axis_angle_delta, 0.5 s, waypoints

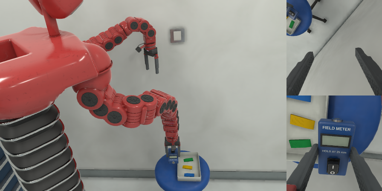R 538 -102 642, 7 7 -99, -73 68 0, 57. L 654 170 1076, 0 0 -100, 0 100 0, 80. Camera -205 -924 1705, 50 71 -50, 78 -62 -10

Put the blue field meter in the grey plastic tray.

right position: 4.2 -8.1 -1.2; rotation: -0.07 0.15 -0.99 2.4; gripper: 4.8
left position: 0.0 -0.1 0.0
